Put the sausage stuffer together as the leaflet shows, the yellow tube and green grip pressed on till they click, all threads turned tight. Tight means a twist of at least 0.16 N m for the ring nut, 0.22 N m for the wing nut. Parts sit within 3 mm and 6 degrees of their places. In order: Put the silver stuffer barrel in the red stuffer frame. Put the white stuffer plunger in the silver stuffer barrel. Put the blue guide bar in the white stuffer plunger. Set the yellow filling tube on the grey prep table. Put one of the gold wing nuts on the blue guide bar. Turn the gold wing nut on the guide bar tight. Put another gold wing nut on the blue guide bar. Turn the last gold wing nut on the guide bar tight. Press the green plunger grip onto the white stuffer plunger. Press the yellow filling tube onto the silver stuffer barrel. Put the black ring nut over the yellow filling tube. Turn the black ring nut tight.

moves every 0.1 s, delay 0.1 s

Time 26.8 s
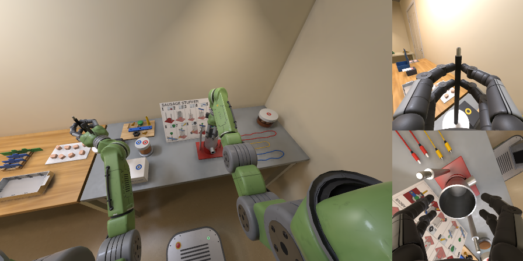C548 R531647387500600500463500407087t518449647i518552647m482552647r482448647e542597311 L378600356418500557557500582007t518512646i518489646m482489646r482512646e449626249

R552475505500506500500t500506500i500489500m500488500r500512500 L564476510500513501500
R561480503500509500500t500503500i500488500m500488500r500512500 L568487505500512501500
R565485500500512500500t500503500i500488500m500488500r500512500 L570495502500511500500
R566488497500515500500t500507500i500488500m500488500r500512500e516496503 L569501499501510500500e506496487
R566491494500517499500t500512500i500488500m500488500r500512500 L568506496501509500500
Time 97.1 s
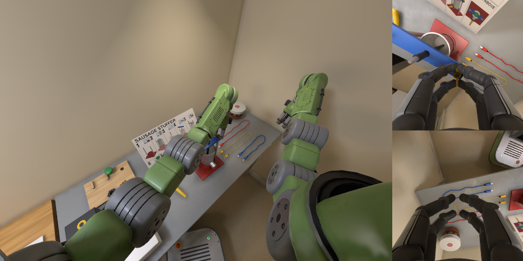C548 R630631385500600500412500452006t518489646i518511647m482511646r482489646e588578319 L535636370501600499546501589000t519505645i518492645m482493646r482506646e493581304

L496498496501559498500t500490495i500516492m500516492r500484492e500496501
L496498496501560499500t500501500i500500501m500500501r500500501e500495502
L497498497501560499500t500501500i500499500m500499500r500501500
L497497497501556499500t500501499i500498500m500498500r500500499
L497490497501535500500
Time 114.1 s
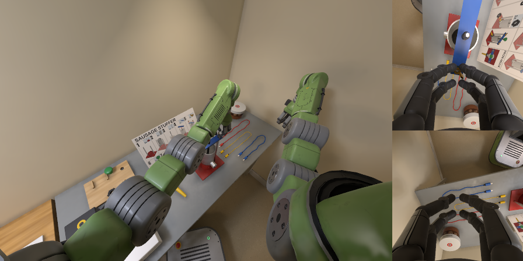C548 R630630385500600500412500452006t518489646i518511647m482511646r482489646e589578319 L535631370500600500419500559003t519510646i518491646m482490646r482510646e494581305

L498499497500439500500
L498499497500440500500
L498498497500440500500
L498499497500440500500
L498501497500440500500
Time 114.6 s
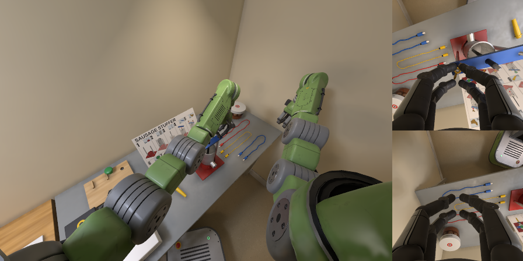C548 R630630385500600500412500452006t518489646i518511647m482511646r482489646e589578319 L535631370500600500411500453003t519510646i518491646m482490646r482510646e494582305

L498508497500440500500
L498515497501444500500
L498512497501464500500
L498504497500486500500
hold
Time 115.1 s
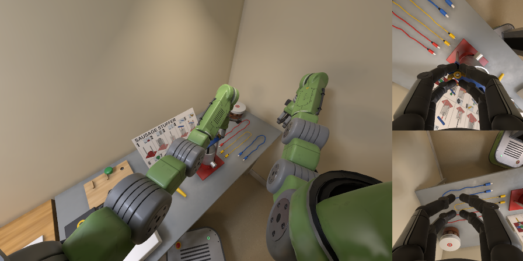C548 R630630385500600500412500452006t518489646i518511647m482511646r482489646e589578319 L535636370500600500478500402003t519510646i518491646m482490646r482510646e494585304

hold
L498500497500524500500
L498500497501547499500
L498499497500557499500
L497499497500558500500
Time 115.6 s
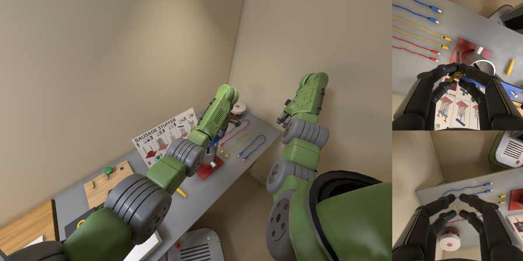C548 R630630385500600500412500452006t518489646i518511647m482511646r482489646e589578319 L535636370501600500439501420003t519509646i518491646m482490646r482510646e494585304

L497499497500558500500t500501501m500500501
L498499497501558500500
L498499497501558500500
L497499497500558500500m500501500
L497499498500558500500
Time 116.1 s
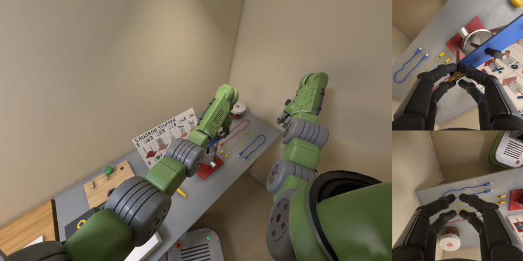C548 R630630385500600500412500452006t518489646i518511647m482511646r482489646e589578319 L535636370500600500401500515002t519509646i518491646m482489647r482510646e494585304

L498499498500558500500t499502500m500501499
L498499497500558500500
L498499497500558500500
L498499497501558500500t500502501
L498499498501558500500t500501501
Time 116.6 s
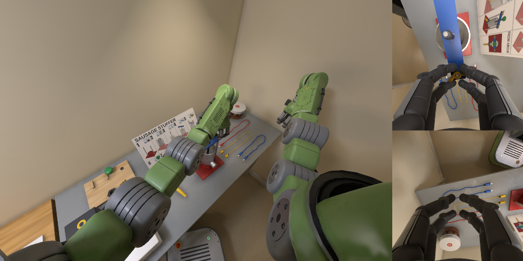C548 R630630385500600500412500452006t518489646i518511647m482511646r482489646e589578319 L535636370500600500465500594004t518510646i518491646m482490646r482510646e494582304

L498499497500558500500
L498498497500558500500
L498499497500559500500
L498499497500557500500
L498498498501547499500t500499499
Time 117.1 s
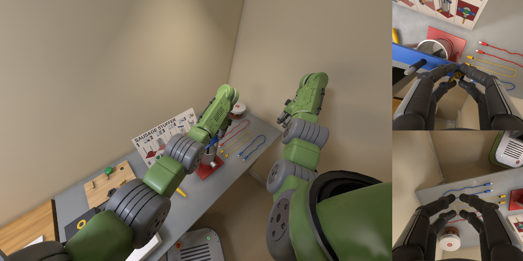C548 R630630385500600500412500452006t518489646i518511647m482511646r482489646e589578319 L535636370500600500565500576004t518511647i518491646m482491646r482510646e494579304

L497498498501537499500
L497499498500532500500
L497498498500531500500m500499501
L498498498500531500500m500498501
L498498498501529500500m500497501
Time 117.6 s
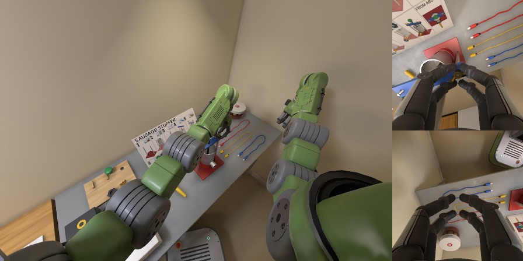C548 R630630385500600500412500452006t518489646i518511647m482511646r482489646e589578319 L535636370500600500598500521004t520510646i518491646m482492646r482510646e493577304

L498498498501519500500
Lm500496501
L498498499500503500500t497500501m500495502
Le501523503
Lm500494502e500524502
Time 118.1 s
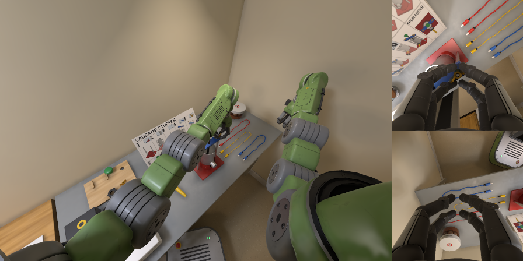C548 R630630385500600500412500452006t518489646i518511647m482511646r482489646e589578319 L535636370500600500600500499003t520509647i518491646m482492646r482510646e494575304

Lt496501500
hold
L497498498501500500500
L497498498501495500500t496501500m500494501
L497497498500489500500t496501500m500493502
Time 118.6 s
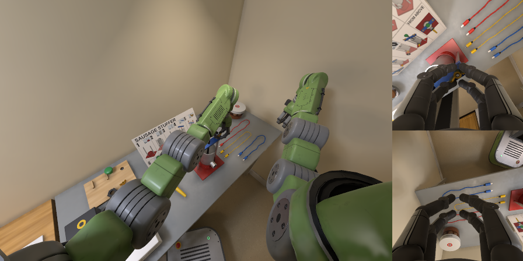C548 R630630385500600500412500452006t518489646i518511647m482511646r482489646e589578319 L535636370500600500600500501003t519510647i518491646m482492646r482510646e493575304

L497496498500486500500t496501500
L497495498501486500500t497500500
L498489497501490500500
L497483497t498498499
L496480496500498499500t499499499m500499500
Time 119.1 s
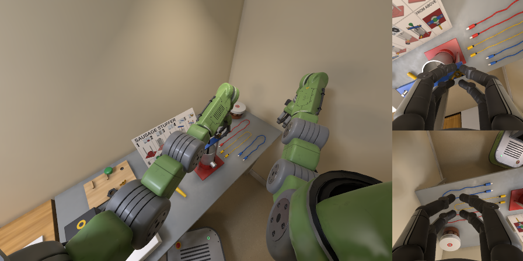C548 R630630385500600500412500452006t518489646i518511647m482511646r482489646e589578319 L535634370500600500597500522004t515511647i518491646m482486648r482510646e493576303

Re501498502 L492480496500496500500t502499499m500501499e498499502
L484481496500491500500t504500500m500504498
L475481496500486500500t503504501i500496501m500501499r500504501
L465480494499480500500t502505500i500495500m500499499r500505500
L457479492499475500500
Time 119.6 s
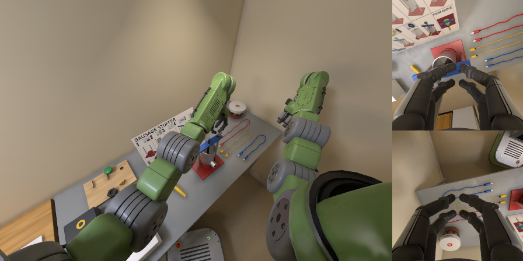C548 R630629385500600500412500452006t518489646i518511647m482511646r482489646e589576319 L527622369500600501593499538007t518512647i518489647m482488647r482511647e490575302

L449478492499470500500t500502500m500498500
L443479491499467500500
L439486489499465501500
L438494487499466501500
L437504484499468501500
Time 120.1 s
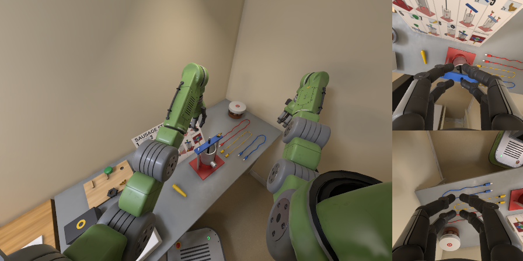C548 R630629385500600500412500452006t518489646i518511647m482511646r482489646e589577319 L500613366501600501558499582013t518515647i518486646m482486646r482514646e475577297

L436513481499469501500e468511478
L437521478499471500500e469514475
L439525477499473500500
L440529477498474501500
L442530477498475501500
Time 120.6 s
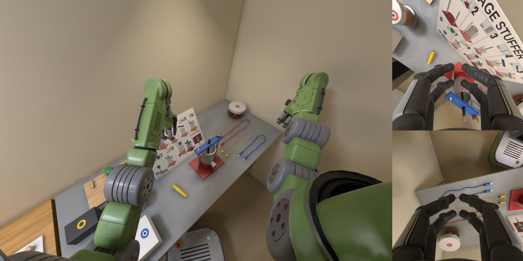C548 R630630385500600500412500452006t518489646i518511647m482511646r482489646e590577319 L468623356501600501508498600013t518515647i518486646m482486647r482514646e459586284

L443533477499477501500
L444535477499478501500
L444536476499478500500
L445536476499478500500
L447536476500479501500
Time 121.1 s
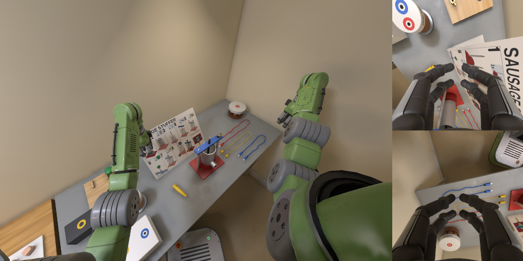C548 R630630385500600500412500452006t518489646i518511647m482511646r482489646e590577319 L438640345501600500467500594013t518515647i518486646m482486647r482515646e448601273

L447537476500480501500e487523483
L448537476500481501500
L449537477500481501500
L453535478500483501500
L457533480500484500500
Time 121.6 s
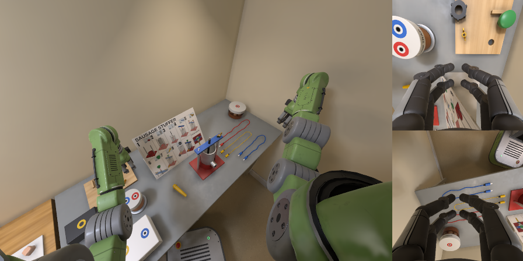C548 R630630385500600500412500452006t518489646i518511647m482511646r482489646e590577320 L411660333500600500435500576013t518515647i518486646m482486647r482515646e440614264

L466526484500488500500
L475519487500491501500
L480515489500493501500
L482514490500494501500
L488508494500496501500
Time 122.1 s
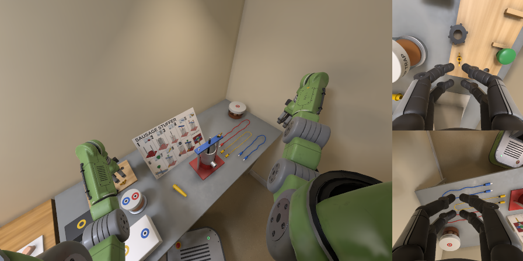C548 R630630385500600500412500452006t518489646i518511647m482511646r482489646e590577320 L396672326501600500422500562013t518515647i518486646m482486647r482515646e436621261

hold
L499499499
L500500499500500500500
L500501499
L500508499
L500516499
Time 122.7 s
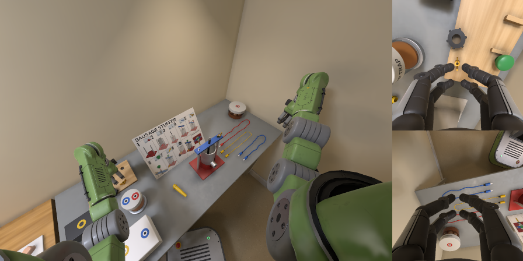C548 R630630385500600500412500452006t518489646i518511647m482511646r482489646e590577320 L394674326500600500420500561013t518515647i518486646m482486647r482515646e435622261

L500523499
L500525499
L499524498
L499520498
L500517498
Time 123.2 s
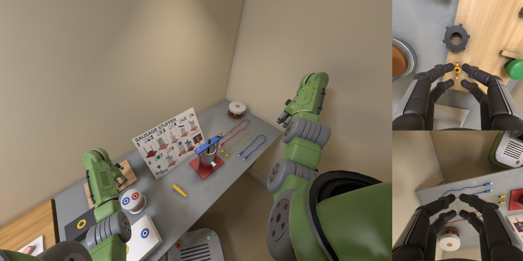C548 R630630385500600500412500452006t518489646i518511647m482511646r482489646e590577320 L394686325500600500420500561013t518515647i518486646m482486647r482515646e436626260

L500514499t500497500i500502500m500503500r500498500
L500508499t500495500i500504500m500505500r500496500
Lt500495500r500496500
Lt500495500i500504500m500505500r500495500
Lt500495500i500504500m500505500r500495500
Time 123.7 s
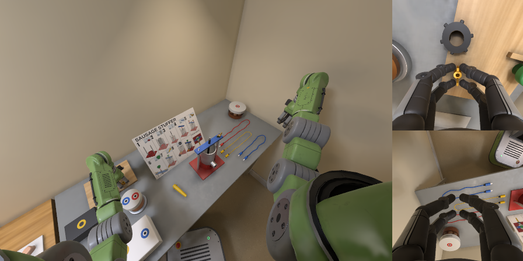C548 R630630385500600500412500452006t518489646i518511647m482511646r482489646e590577320 L394691325500600500420500561005t518510647i518489646m482490647r482511646e436628260

Lt500495500i500504500m500505500r500495500
Lt500498499i500503499m500503499r500497499
L499500499t500493496i500511495m500511494r500490495
Lt500489493i500518490m500518490r500483490
Lt500487493i500519490m500519490r500481490
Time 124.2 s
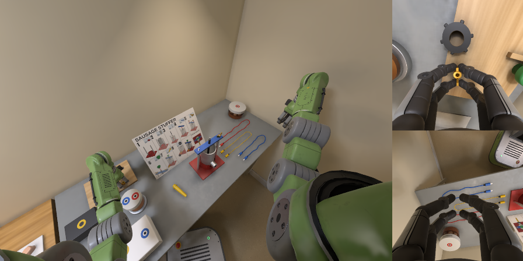C548 R630630385500600500412500452006t518489646i518511647m482511646r482489646e590577320 L394691325500600500420500561000t518507646i518491646m482493646r482508646e436628260

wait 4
L500500500
L501500500
hold
L500500499
hold
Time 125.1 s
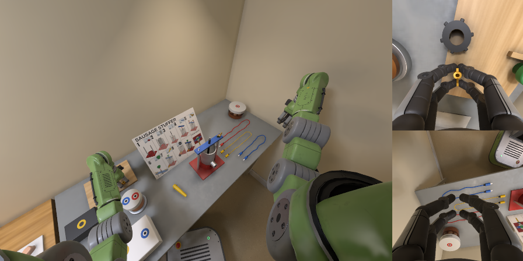C548 R630630385500600500412500452006t518489646i518511647m482511646r482489646e590577320 L395691326500600500420500561000t518506646i518492646m482493646r482508646e436628260

L499499499
L499492499
L500483499
L504476501500499500500
L510473503500497499500
L518469507500494500500
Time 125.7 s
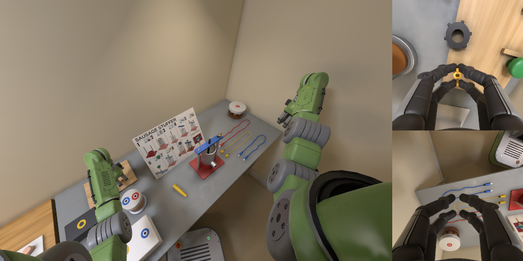C548 R630630385500600500412500452006t518489646i518511647m482511646r482489646e590577320 L396684326500600500420500560000t518506646i518492646m482493646r482508646e436626260

L527465510500492500500
L535463513500490500500
L540461515500488499500
L543461516499486499500
L545460517500486499500
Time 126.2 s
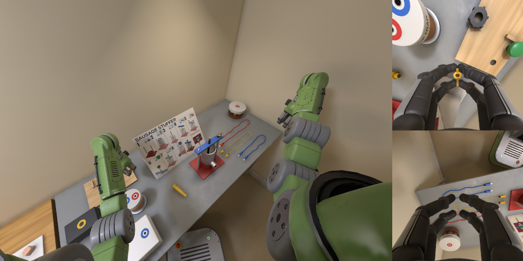C548 R630630385500600500412500452006t518489646i518511647m482511646r482489646e590577320 L413665333500600501410499544000t518506646i518492646m482493646r482508646e440621262

L547460518500485499500
L549459518500484499500
L552460518500483499500
L554462516500482499500
L556466515500479499500
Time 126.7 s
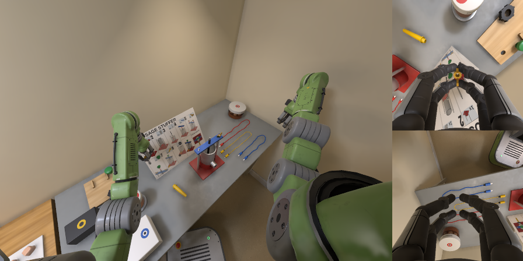C548 R630630385500600500412500452006t518489646i518511647m482511646r482489646e590577320 L440644343499600501401499516000t518506646i518492646m482493646r482508646e447610270

L558469513500476499500
L560474510500473499500
L562479507501470499500
L564485504501468499500
L564490501500466499500
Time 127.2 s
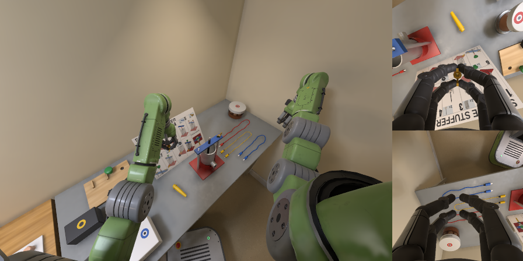C548 R630630385500600500412500452006t518489646i518511647m482511646r482489646e590577319 L472630349499600501405500468000t518506646i518492646m482493646r482508646e458596277

L558495499500467499500
L551500497501469499500
L540503495501474499500
L531504495500479498500e514502504
L523504495500484498500e510500503
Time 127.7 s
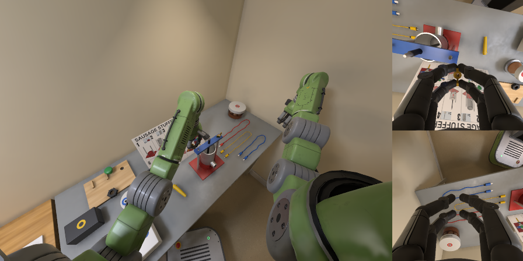C548 R630630385500600500412500452006t518489646i518511647m482511646r482489646e589577319 L500629348499600500436500423000t518506646i518492646m482493646r482508646e470594281

L517503496501488499500e508501502
L509502497501493500500e505501502
hold
L499499499500500499500
L498500498500500499500
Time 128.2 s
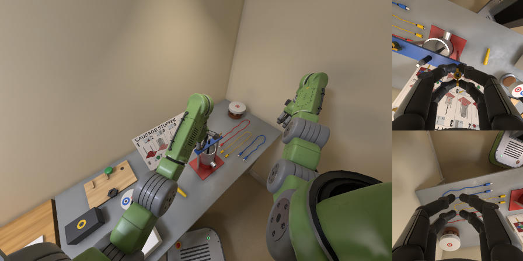C548 R630630385500600500412500452006t518489646i518511647m482511646r482489646e589577319 L506631347500600501448500415000t518506646i518492646m482493646r482508646e474594282

hold
hold
hold
L499500499
L498502499
Re501500501 L498503499e500498501
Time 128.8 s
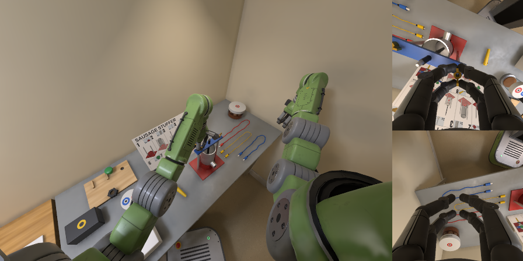C548 R630630385500600500412500452006t518489646i518511647m482511646r482489646e589577319 L506631347500600501448501415000t518506646i518492646m482493646r482508646e474595281

L499504498e500498501
Re501500501 L499504498e500499501
Re501501501 L499504498e500500501
Re501501502 L499503498e500499501
L499503498e500501502
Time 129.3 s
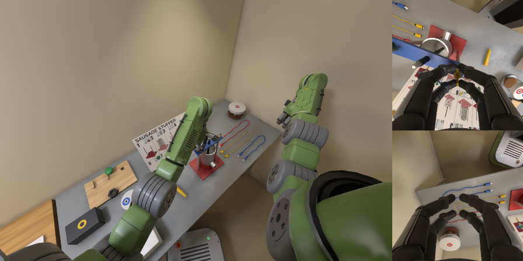C548 R630631385500600500412500452006t518489646i518511647m482511646r482489646e589579319 L506634347500600501448501415000t518506646i518492646m482493646r482508646e473596281

Re501501502 L499504499e500500501
L499503499e501499502
L499502499
hold
L498501499
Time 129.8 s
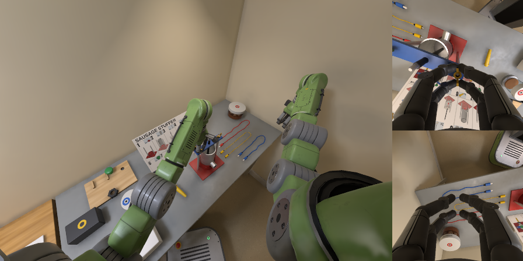C548 R630631385500600500412500452006t518489646i518511647m482511646r482489646e589579320 L506636347500600501448501415000t518507646i518492646m482493646r482508646e473596280

hold
hold
L499500499500524500500
L499500499500548500500t500479488i500530481m500531479r500469480
L498500499500559500500t500467476i500544463m500545461r500455462
L499500499500560500500t500464473i500548457m500548455r500452456
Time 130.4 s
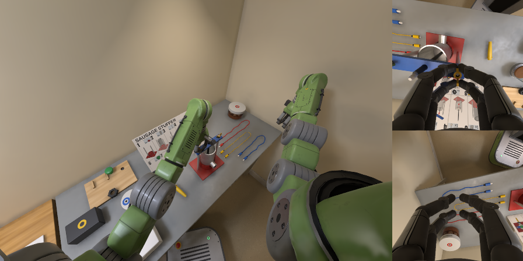C548 R630631385500600500412500452006t518489646i518511647m482511646r482489646e589579320 L506636348501600501423501436000t518506646i518492646m482494646r482508646e473594280

L499500499501560500500t500465473i500548457
L499499499501560500500e501496502
Re500496501 L499499499501559501500e501501502
L499499499501559501500
L499499499500560500500e501499502
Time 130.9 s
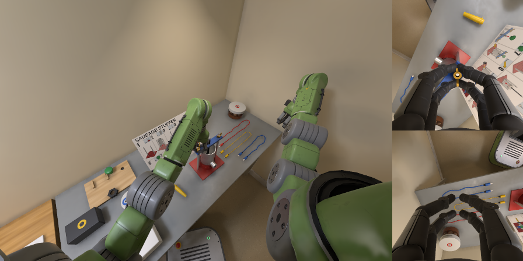C548 R630631385500600500412500452006t518489646i518511647m482511646r482489646e589579320 L506636347500600500408500540000t518505645i518493645m482494645r482507645e472591279

L499499499500560500500
Re501499501 L500499499501559500500e501500502
L500499499501559500500e501501501
L500499499501560500500e501501502
L500499499500560500500t500473481i500540470m500539469r500460470e501499501
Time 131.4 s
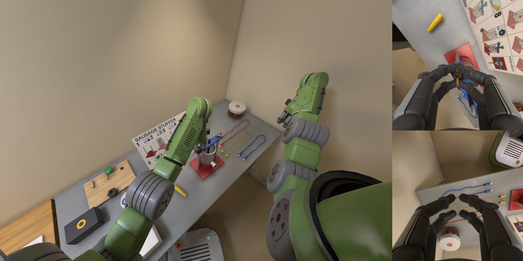C548 R630630385500600500412500452006t518489646i518511647m482511646r482489646e589577320 L506635348500600500493500600000t518505645i518493645m482494645r482507645e473589279

L500499499500560500500t500490495i500516492m500516492r500484492e501500501
Re501498501 L499499499500559500500t500501500i500500501m500500501r500500501e501503502
L499500498501560500500t500501500i500499500m500499500r500501500
L499499498501556500500t500501500i500499500r500501500
L499491498500535500500t500501499i500500499m500500499r500500499
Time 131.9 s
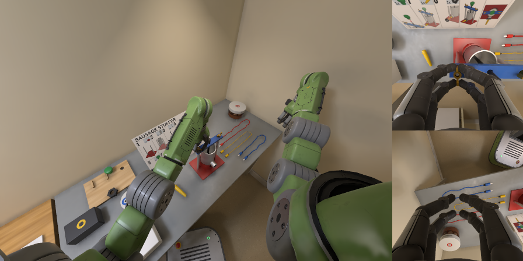C548 R630630385500600500412500452006t518489646i518511647m482511646r482489646e589577320 L506634348500600500586500552001t518507646i518490646m482492646r482509646e472589279

L499483499499513500500
L499485499
L499493498500496500500t500501500m500498500
L499499498500476500500t500502501m500497500r500501500
L499500498500455500500t500502502i500500501m500498501r500500501
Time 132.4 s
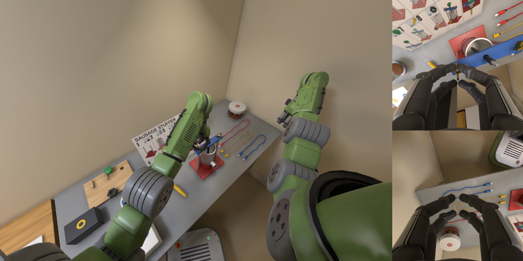C548 R630630385500600500412500452006t518489646i518511647m482511646r482489646e589577319 L506630347500600500597500525003t518508645i518490646m482492646r482510646e473584279

L499500498500444500500t500497499i500507497m500508497r500493497
L499499499500442500500t500500501i500500501m500500501r500500501
L499499499500442500500t500493497i500510496m500509496r500490496e502507504
L499499499500442500500t500502501i500497502m500497501r500503501e501502502
L499500498500442500500m500497501r500503501
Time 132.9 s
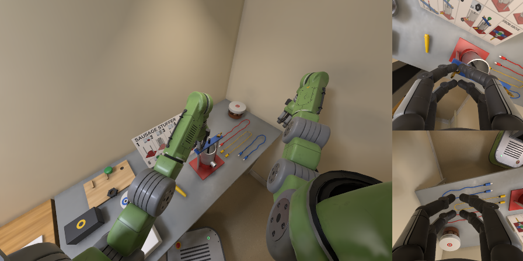C548 R630629385500600500412500452006t518489646i518511647m482511646r482489646e589577319 L506630348500600500536500593000t518508646i518493645m482493645r482507645e473589281

L499500498500442500500e501502503
L499500498500442500500e501498503
L499499498500442500500e501497503
L499500498500442500500e501500503
L499499499500442500500e501499503
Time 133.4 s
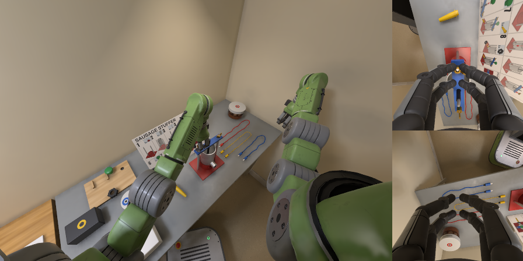C548 R630631385500600500412500452006t518489646i518511647m482511646r482489646e589577319 L506631347500600500436500576004t518510646i518490647m482491646r482510646e473591281

L499499499500442500500e501499503
L499499498500442500500e501500502
L498499498500442500500e501500503
L499499498500441500500e500499503
L499499498500442500500e500498503
